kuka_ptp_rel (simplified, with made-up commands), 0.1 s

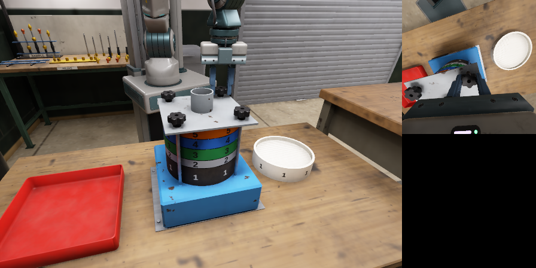R joints 33 20 35 114 -15 50 -139, 495 -23 271, 0 0 -100, 51 86 0, 33. Torso joints 544. Base. Camera 943 -386 461, -72 48 -50, 55 83 1

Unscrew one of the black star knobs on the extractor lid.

GRIP(0.0)
